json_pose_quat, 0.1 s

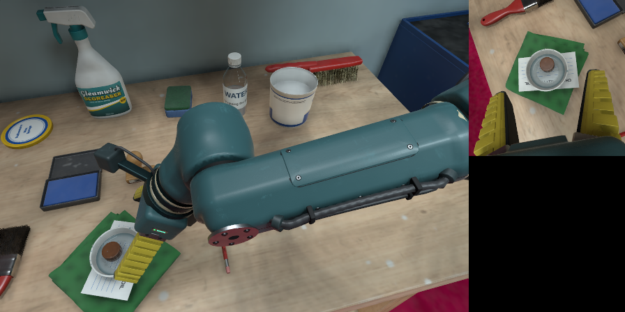R 108 478 103, 12 56 -82, 98 -22 0, 92. Camera -119 372 507, 64 -14 -76, -23 -97 -2
{"arm": {"position": [0.108, 0.478, 0.103], "rotation": [0.188, -0.744, -0.596, -0.235], "gripper": 0.092}}

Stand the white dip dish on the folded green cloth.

{"arm": {"position": [0.108, 0.474, 0.109]}}
